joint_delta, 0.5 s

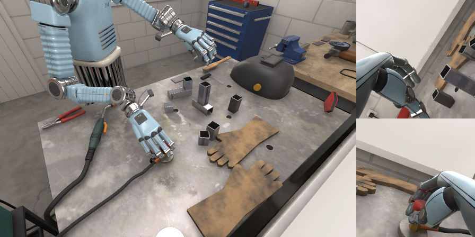R joints -6 17 13 106 -22 -45 64, 480 -459 44, 44 -2 -90, 58 -76 30, 1, tips 16 82 123, 24 94 128, 7 104 129, -12 93 121, -28 96 106. L joints 47 29 -48 112 14 -60 23, 556 -81 200, 43 6 -90, -65 71 -26, 75, tips 16 -43 128, 25 -135 128, 7 -135 128, -11 -135 122, -28 -138 106. Torso joints 499. Camera 569 -826 534, -10 72 -68, 99 16 2

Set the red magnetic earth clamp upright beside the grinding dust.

R500507499512510489503499t500512493i499498499m499488497r500498500l500500500 L500501501501501499500501t500500500m500500500r500500500l500500500
